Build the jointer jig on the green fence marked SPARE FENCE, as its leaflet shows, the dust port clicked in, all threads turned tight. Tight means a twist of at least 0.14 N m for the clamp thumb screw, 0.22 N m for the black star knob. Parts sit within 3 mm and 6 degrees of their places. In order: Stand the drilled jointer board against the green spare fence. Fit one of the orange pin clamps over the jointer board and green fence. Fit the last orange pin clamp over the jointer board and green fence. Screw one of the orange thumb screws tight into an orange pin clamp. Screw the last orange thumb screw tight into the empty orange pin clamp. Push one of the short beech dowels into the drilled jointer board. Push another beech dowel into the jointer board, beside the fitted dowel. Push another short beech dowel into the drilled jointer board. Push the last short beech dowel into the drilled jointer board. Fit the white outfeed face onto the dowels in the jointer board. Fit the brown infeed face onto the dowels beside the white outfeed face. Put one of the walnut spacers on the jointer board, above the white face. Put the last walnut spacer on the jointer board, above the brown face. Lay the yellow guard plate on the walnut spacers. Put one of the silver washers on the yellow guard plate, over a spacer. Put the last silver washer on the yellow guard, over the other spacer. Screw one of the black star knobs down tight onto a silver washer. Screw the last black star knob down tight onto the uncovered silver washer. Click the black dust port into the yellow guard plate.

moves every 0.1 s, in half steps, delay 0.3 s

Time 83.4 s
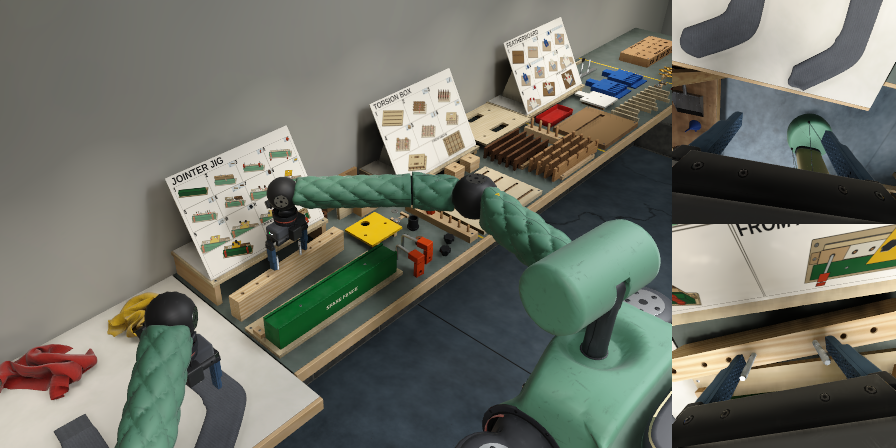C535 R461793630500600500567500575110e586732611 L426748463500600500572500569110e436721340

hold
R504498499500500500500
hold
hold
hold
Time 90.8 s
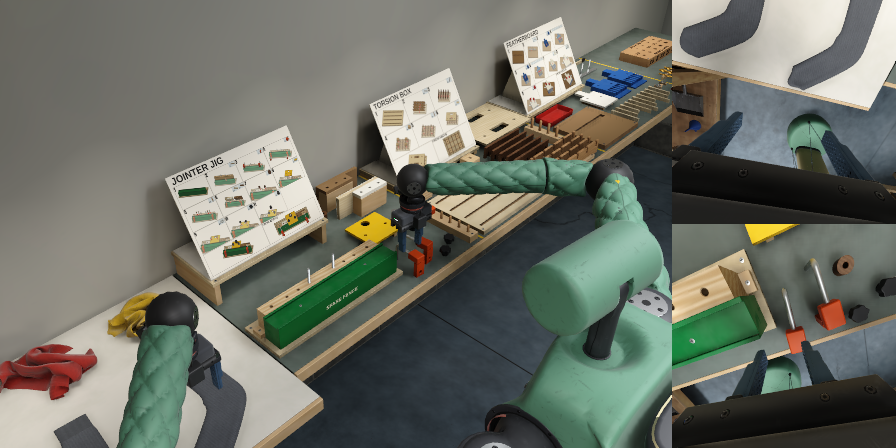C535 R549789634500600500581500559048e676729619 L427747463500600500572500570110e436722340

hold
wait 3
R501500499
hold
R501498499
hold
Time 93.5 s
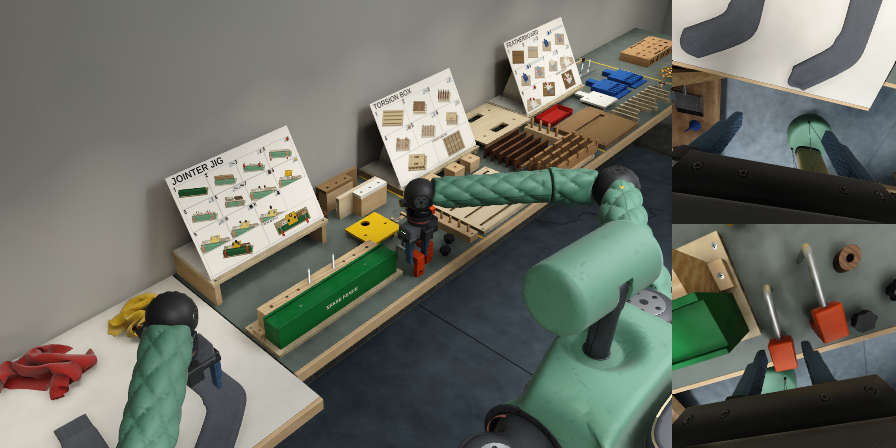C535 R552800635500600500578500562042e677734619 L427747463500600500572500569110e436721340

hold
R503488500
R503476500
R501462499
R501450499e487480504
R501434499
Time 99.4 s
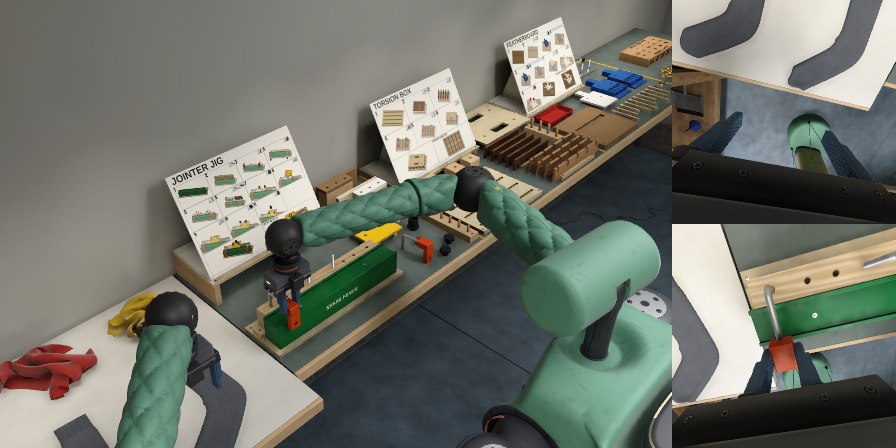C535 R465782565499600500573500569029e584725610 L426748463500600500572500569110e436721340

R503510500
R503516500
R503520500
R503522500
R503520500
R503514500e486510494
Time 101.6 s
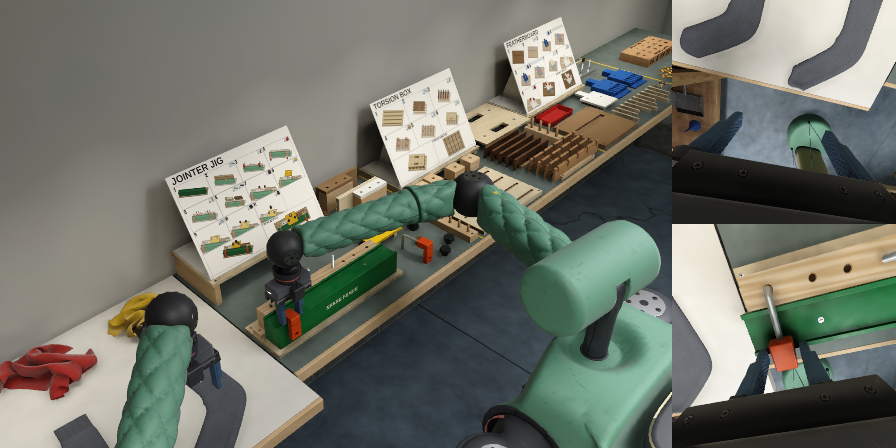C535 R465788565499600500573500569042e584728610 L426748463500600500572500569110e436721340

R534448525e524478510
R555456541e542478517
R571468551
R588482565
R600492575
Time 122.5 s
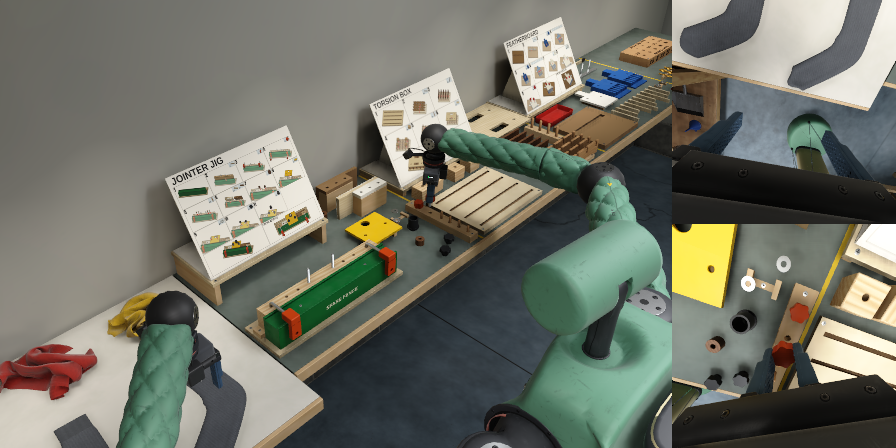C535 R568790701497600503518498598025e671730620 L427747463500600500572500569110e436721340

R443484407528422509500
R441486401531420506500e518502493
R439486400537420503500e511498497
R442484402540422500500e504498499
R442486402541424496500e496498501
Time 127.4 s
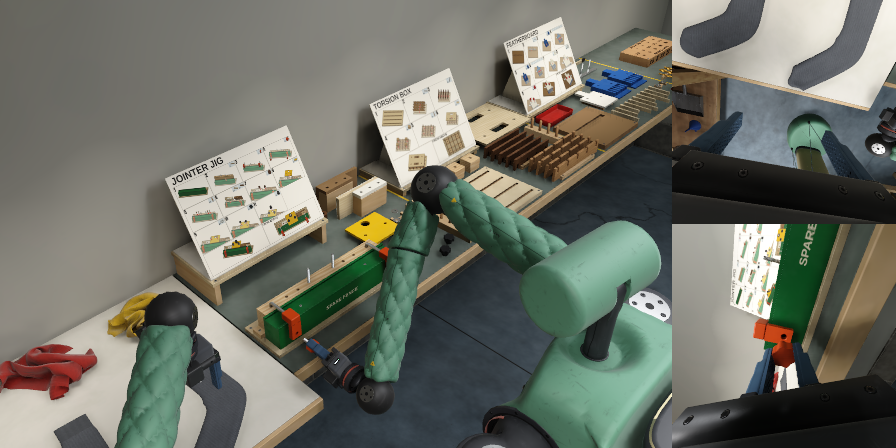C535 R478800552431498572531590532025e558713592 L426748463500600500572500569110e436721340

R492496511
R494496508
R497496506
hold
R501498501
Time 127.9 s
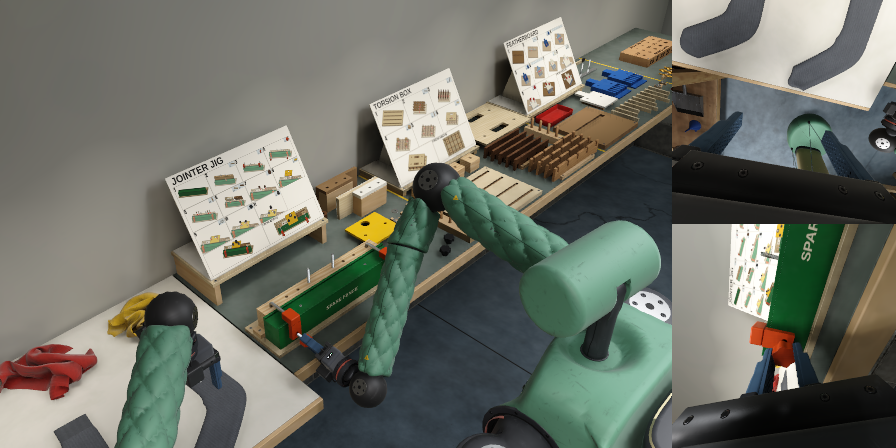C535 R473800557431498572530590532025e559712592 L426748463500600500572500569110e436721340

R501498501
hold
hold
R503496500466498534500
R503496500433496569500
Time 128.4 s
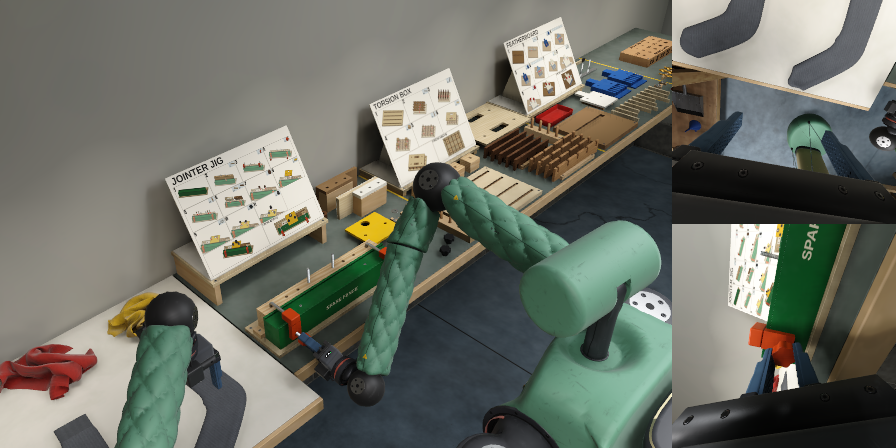C535 R473800557431498572530590532025e559712593 L427747462500600500572500569110e436721340

R503498503422496583500
R501498501419498586500
R503498500419498586500
R503496500421498585500
R504496499422498583500e561622510
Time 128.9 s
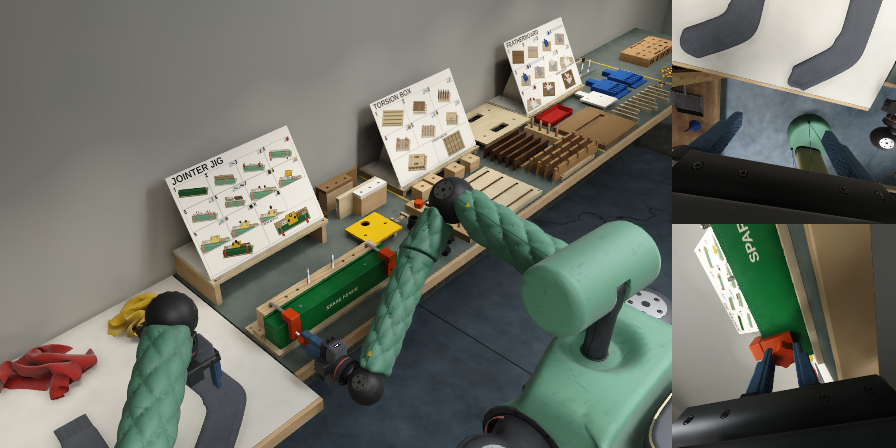C535 R473800557431498572475594478025e574735604 L427747463500600500572500569110e436721340

R504496499422498583500
R503498500422498583500e552614493
R503498500422498583500
R503498500419500586500e545612477
R503496500422500583500
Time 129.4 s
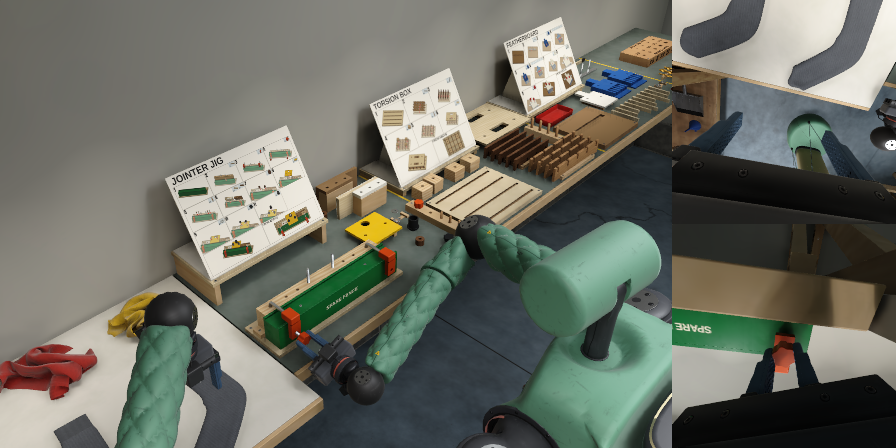C535 R472800557431499572430525433025e589761608 L426748462500600500572500569110e436721340

R503496500419500583500e540606463
R504498499422500583500
R504498499422500583500e533598453
R504498499419500583500
R503496500418500585500e528592443
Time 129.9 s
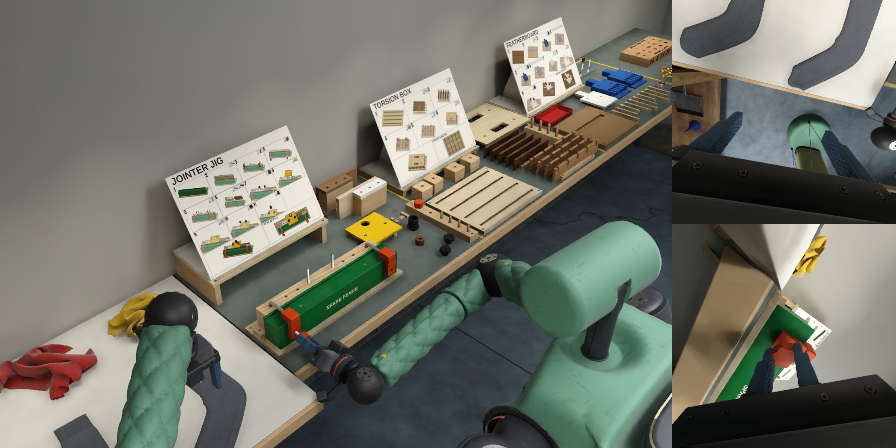C535 R472800558430499572459419459025e606796600 L426747462500600500572500569110e436721340

R503498500421500585500
R504496499421500585500e524586434
R504498499419500586500
R503496497419500583500e517580421
R503498497419500583500
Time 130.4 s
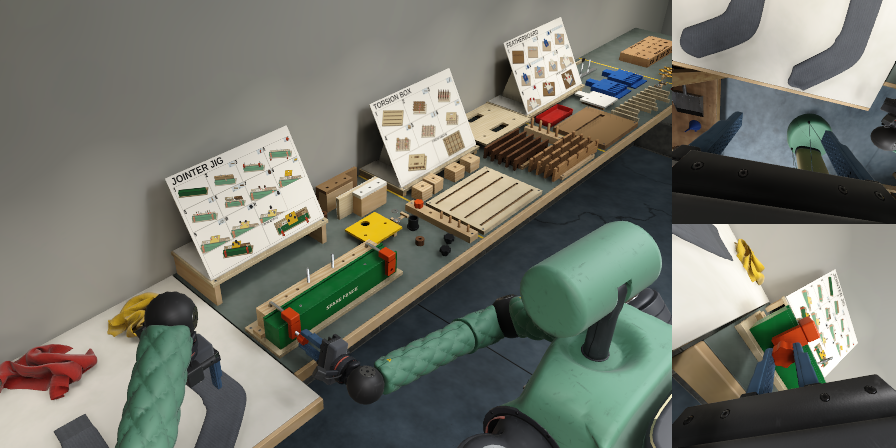C535 R472800558430498572533411530025e615820585 L427748462500600500572500569110e436721340

R503496497421498582500e511574412
R504498499425498581500e509568415
R503498500452500551500
R503496497482500518500
hold
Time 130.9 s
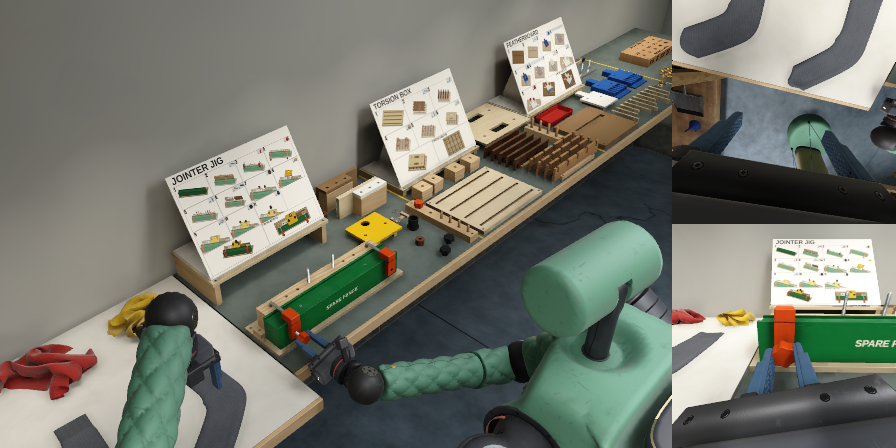C535 R472800558430498572572496570025e621840564 L427748462500600500572500569110e436721340

hold
hold
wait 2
R503496497
hold
hold
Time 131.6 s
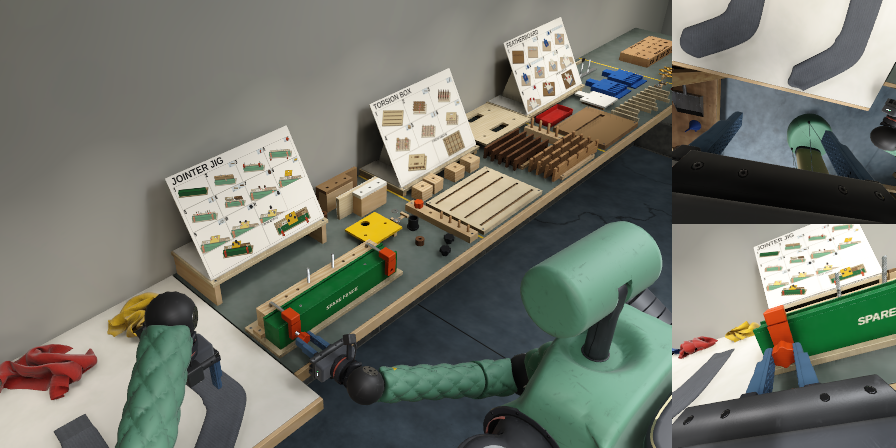C535 R472800558430498572571507570025e621842561 L426748463500600500572500569110e436721341

hold
R501498499500500500514
hold
hold
R503496500
R503496500518500482500
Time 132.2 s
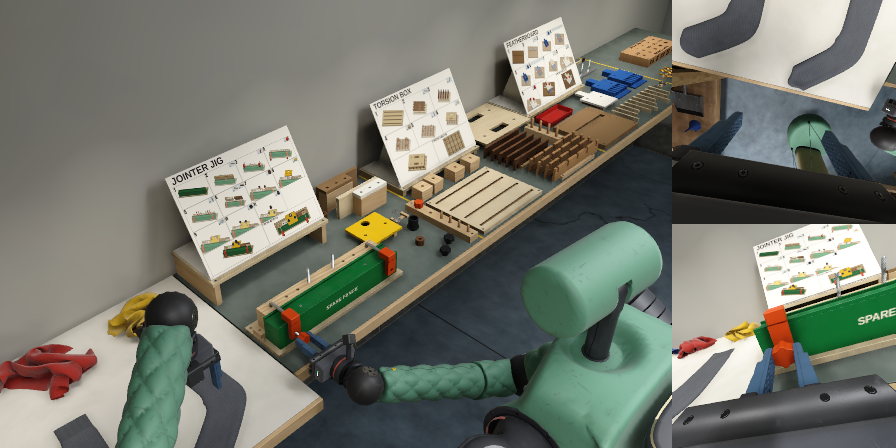C535 R472800557431498572572507569036e621842560 L427747463500600500572500569110e436721340

R503496500551500449500e486452559
R503496500571502427500e479430586
R503498500576502418500
R503498500579502415500e469422579
R503496500581502417500
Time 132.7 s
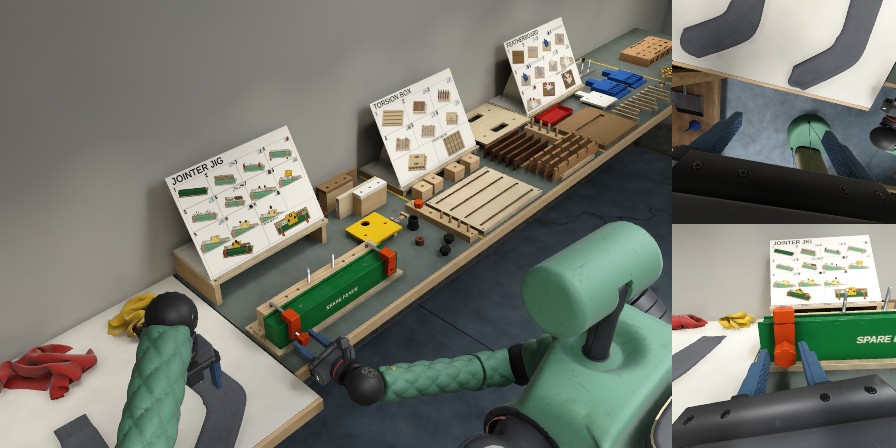C535 R472800557431498572567462564039e619834571 L426747463500600500572500570110e436721341

R501496501579502418500e465416566
R501496501579504418500e460412562
R501496501576504418500
R501498499578502417500e459412549
R501496499578502417500
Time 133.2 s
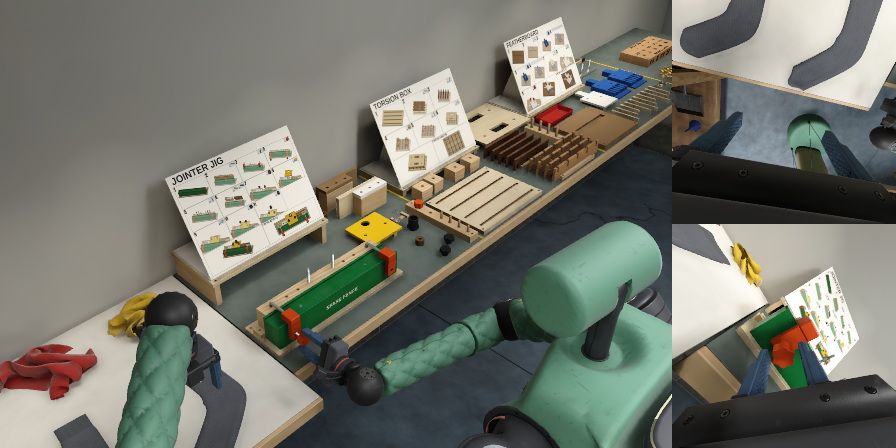C535 R472800557431498572507400504039e612811591 L426747463500600500572500570110e436721340

R503494500579502418500e453404541
R503498500576502418500
R503496500578504417500e449402528
R503496500578504417500
R501496499576502418500e441394514
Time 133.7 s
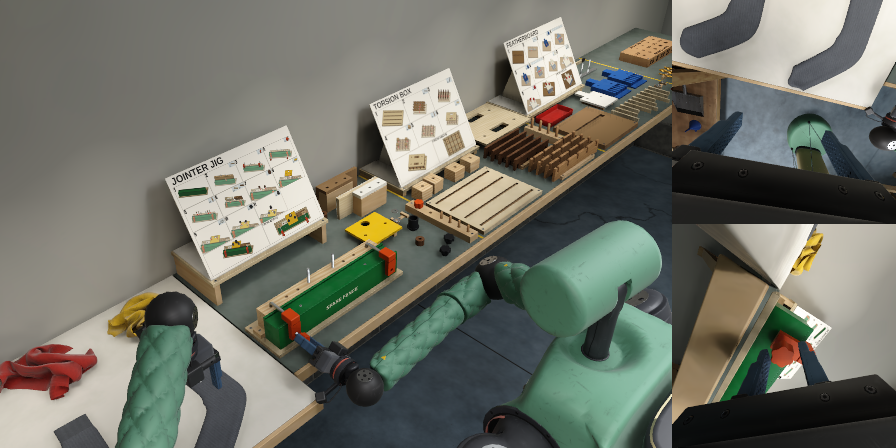C535 R472800557431498572440446441039e601786603 L426748463500600500572500569110e436721340

R501498499578502417500
R501496501579502418500
R503496500578502417500e435390491
R503496500578504417500
R501498499576504418500e428388473
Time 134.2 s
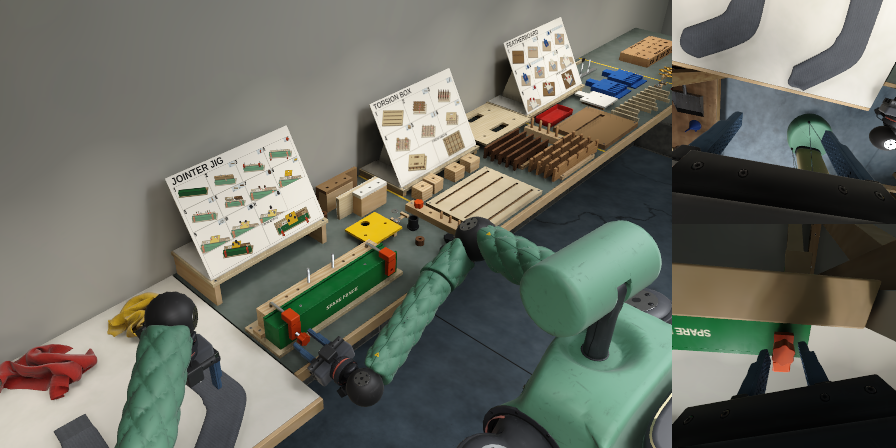C535 R472800557431497572437550441039e586757608 L426748463500600500572500569110e436721340

R501498499579502415500
R501496499578502417500
R501496499576504418500
R503496500559504438500
R504496499527502470500
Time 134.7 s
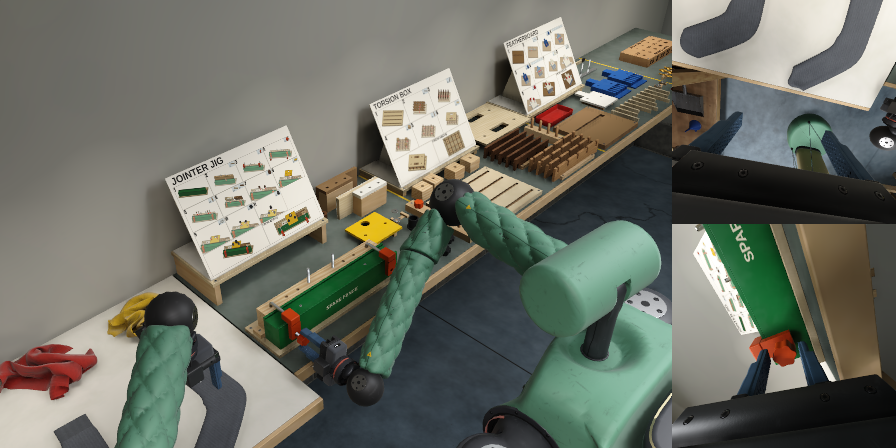C535 R472800557430497571502600506039e567724600 L426748462500600500572500570110e436721340

R504498499506502492472
hold
R503498500499500501500
hold
R501498499482500518500
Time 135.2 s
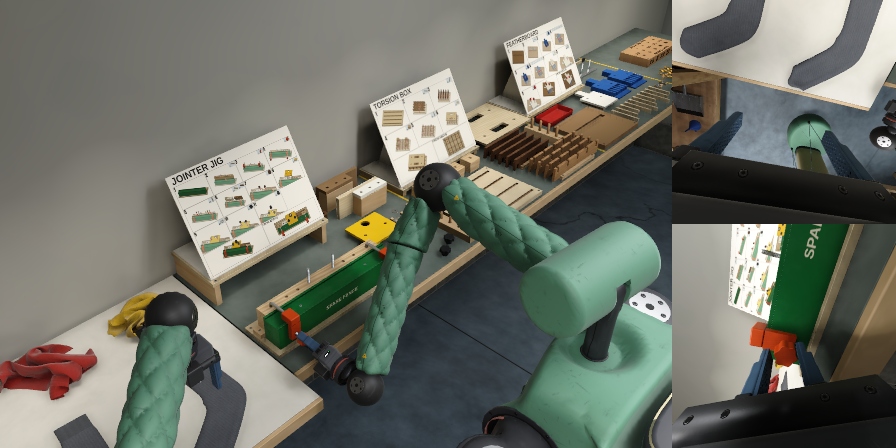C535 R472800557431498572530590532026e560712593 L427747463500600500572500569110e436721341

R501498499449498551500
R503498500428496575500
R503498503419496583500
R501498501418496585500
R501498499419496583500e565622525
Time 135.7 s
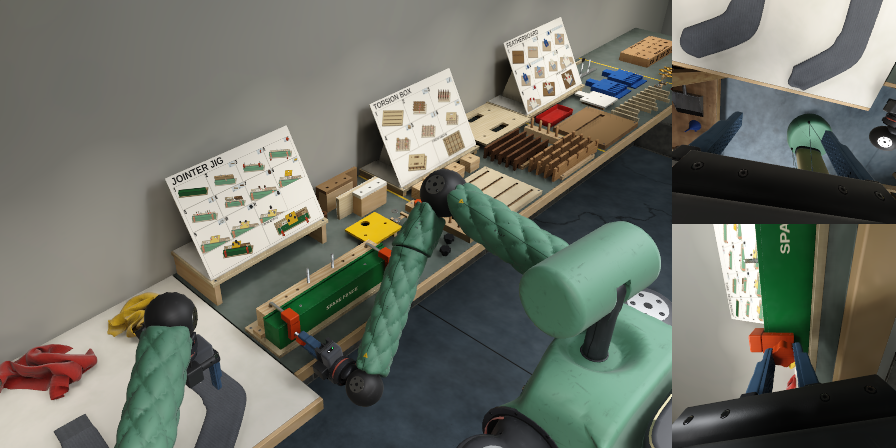C535 R472800557431497572498600502026e568726601 L426748462500600500572500569110e436721340

R501498499419496583500
R501498499421496582500e559618506
R501498499422496583500
R501496499422496583500e554616489
R503496497421496585500e551610483
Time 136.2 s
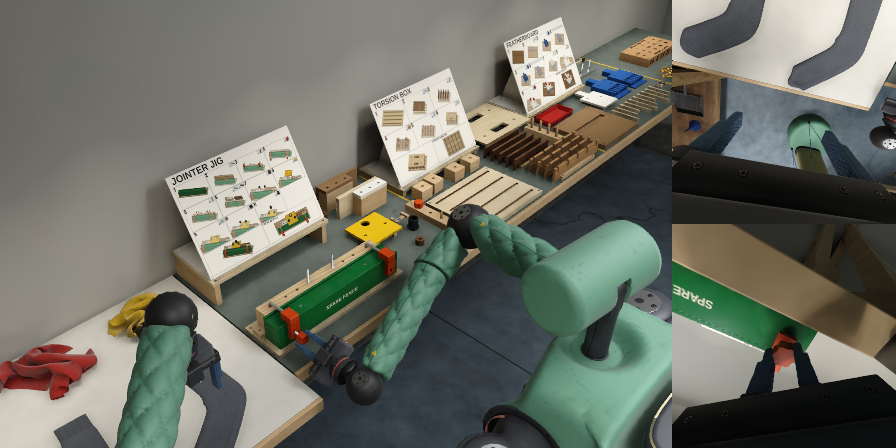C535 R472800558431498573434545439026e587758608 L426748462500600500572500570110e436721340

R503496497421498585500
R501496499421498585500e544604470
R503498500422496583500
R504498499421496585500e540596458
R504498499422498583500
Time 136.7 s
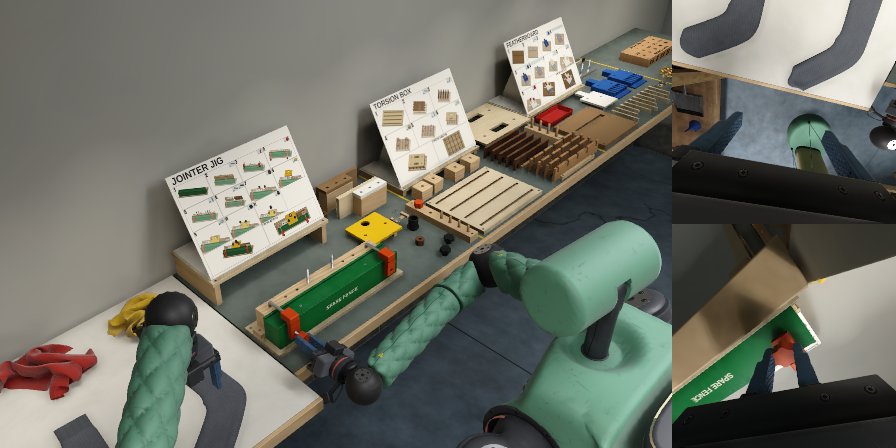C535 R472800558431499573441442444026e601788603 L426748463500600500572500569110e436721340

R503496497422498583500e530590448
R504498499422498583500
R503496500422498583500e527586436
R503496500421500585500e523582432
R504496499422500583500
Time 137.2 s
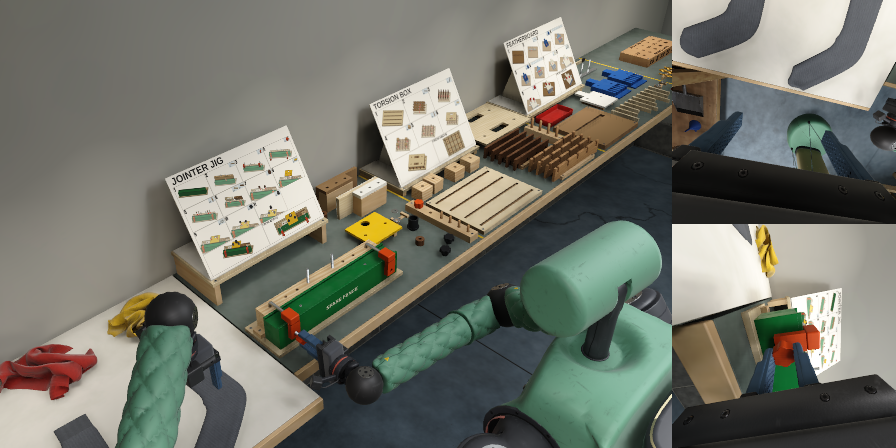C535 R472800558430499572511401509026e613813590 L426748462500600500572500569110e436721340

R504498499421500585500e518580419
R504498499421500585500
R503496500419500583500e510572408
R503498500439500564500
R504496499472500531500
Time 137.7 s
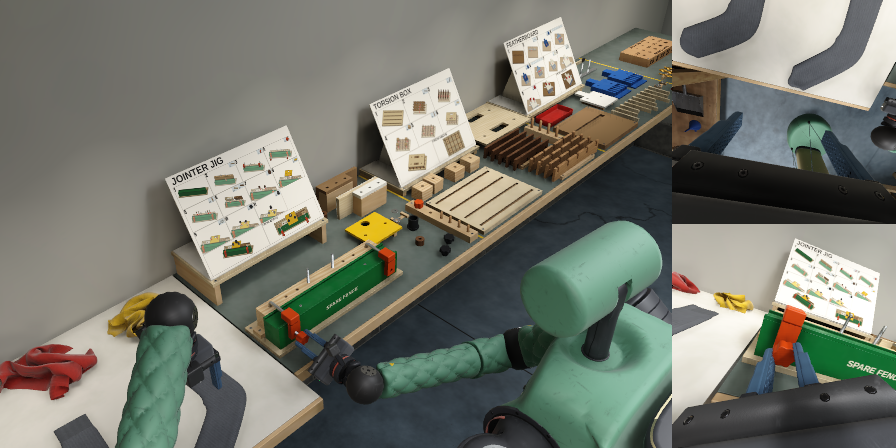C535 R472800558430499571568468566026e620835569 L426747462500600500572500569110e436721340

R504496499494502508500
hold
hold
R503496500501502501514
hold
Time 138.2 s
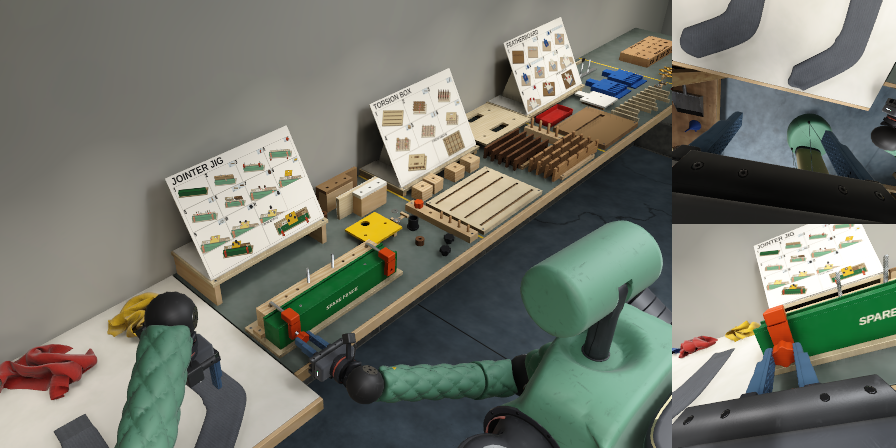C535 R472800558430499571571507570026e622842560 L426748463500600500572500569110e436721341

hold
R503496500
R501498499500500500500
hold
R503496500518500482500e489482525
R503496500550502448500e482454564
R504496501572502425500
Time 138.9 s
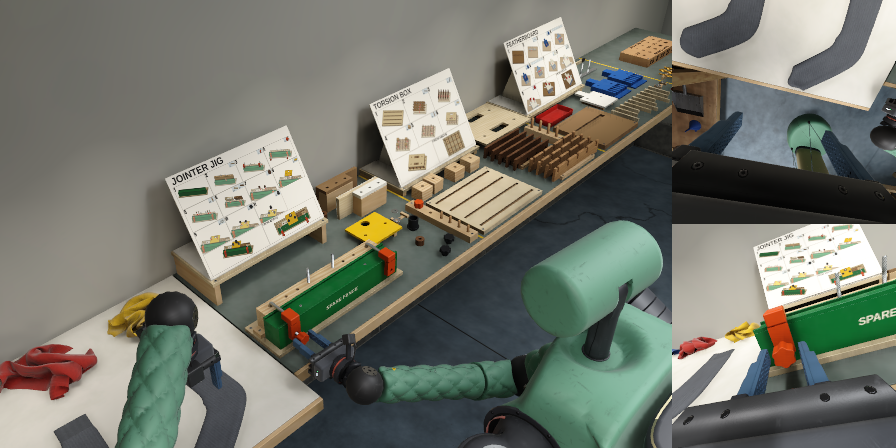C535 R472800558430498572571507570040e621842560 L427747463500600500572500569110e436721340

R503498500578502419500e473426583
R503498500578502419500
R501496501578502419500e467420572
R501496501578504417500e463414568
R503496500579504415500
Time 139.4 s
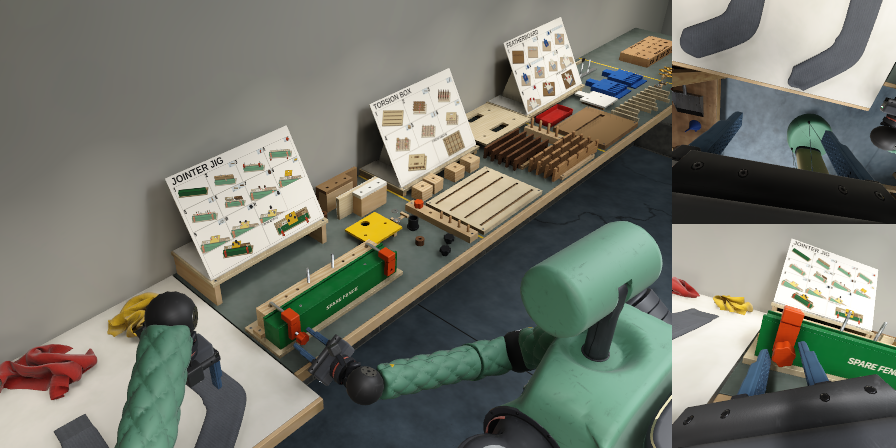C535 R472800558430498572555434551040e617826580 L426748463500600500572500569110e436721340

R501496499579502415500e460412557
R501496499576502418500
R501496501578502419500e458410545
R503498500578502419500e453404541
R503496500576502418500
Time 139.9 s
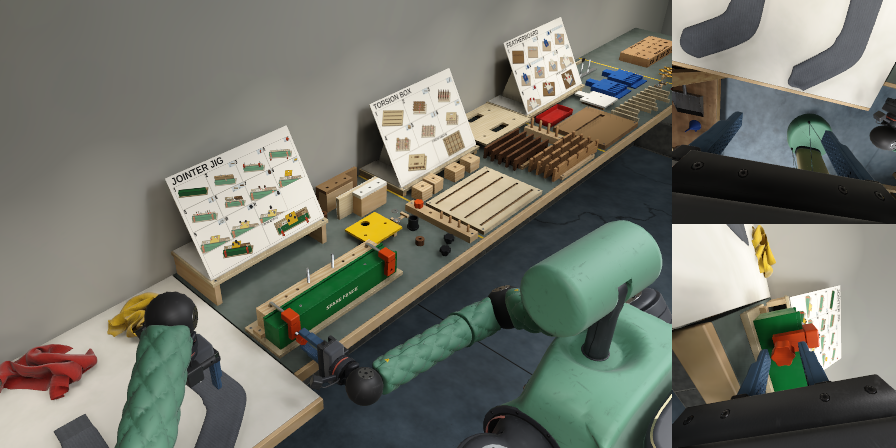C535 R472800558431498572483403481040e608802597 L426748462500600500572500569110e436721340

R501496499579504415500e449402528
R501496499581504417500
R501496499579502415500e443394517
R503498500578502417500
R501496501576504418500e438388503
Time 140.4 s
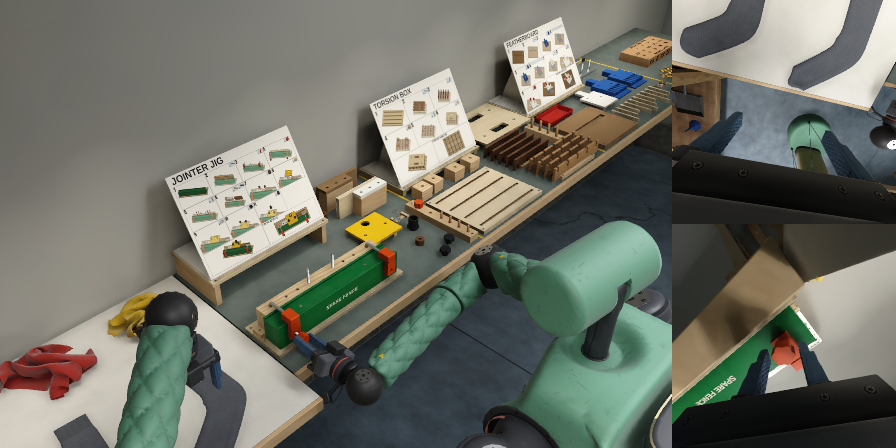C535 R472800558431497572430477432040e595775606 L426747463500600500572500570110e436721340

R501498499578504417500
R503496500578502417500
R503496500578502417500e431388473
R501496499578504417500
R501496499578504419500
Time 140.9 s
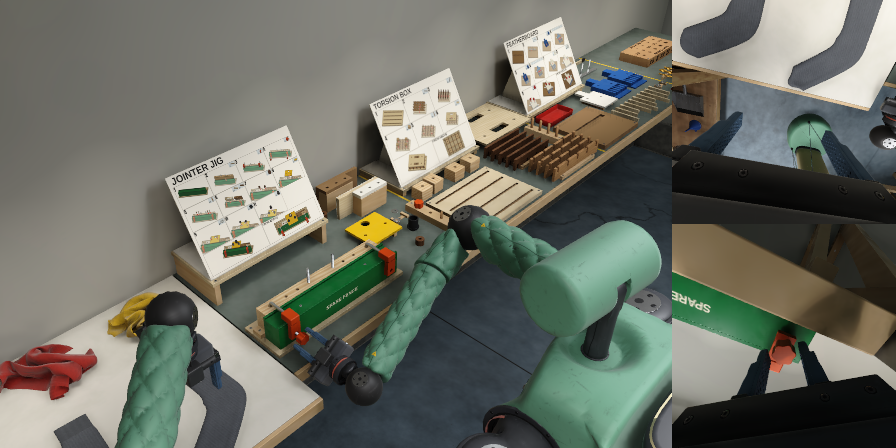C535 R472800558431497572451576456040e579744606 L426748463500600500572500569110e436721340

R503500500578504417500
R503496500559502435500
R503496500528502469500
R503498500504502493472
hold
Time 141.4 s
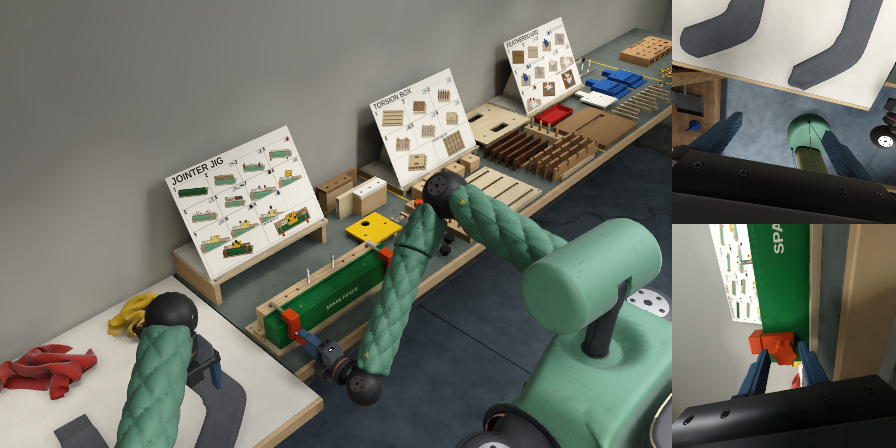C535 R472800558430497572523594526040e561714594 L426748462500600500572500569110e436720340

hold
hold
hold
hold
R503496497482498518500
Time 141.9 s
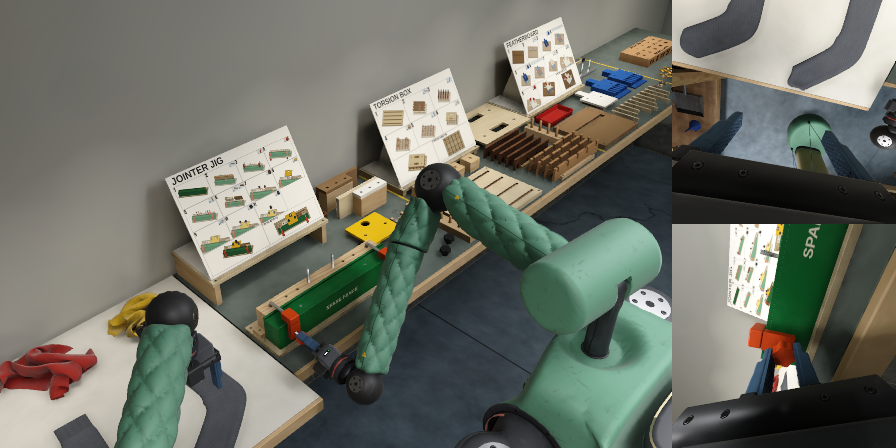C535 R472800558431498572530590532026e560713594 L427747463500600500572500569110e436720340

R503496497450498552500
R503498500429496576500
R503498503421496585500
R503496503421496585500e565618534
R503496500421498585500
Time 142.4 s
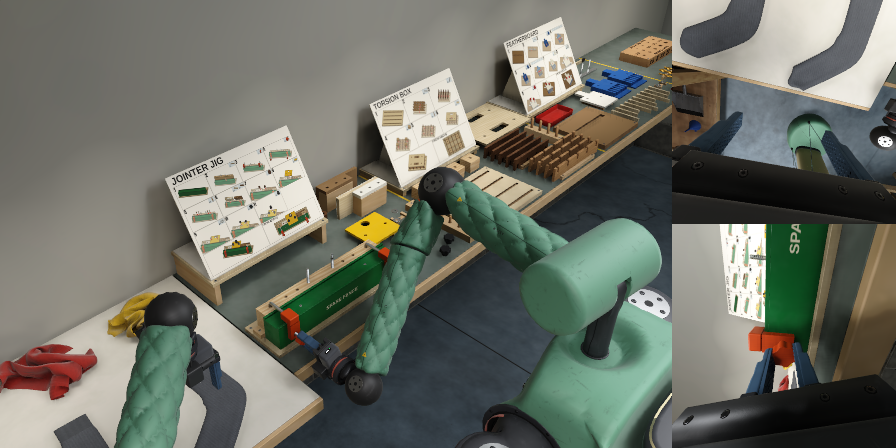C535 R471800557431498573506600508025e569727601 L426748462500600500572500569110e436720340

R501496499422498583500
R503496500421498585500
R503498500421496585500e557616497
R503498500422496583500
R503496500421498585500e548610480
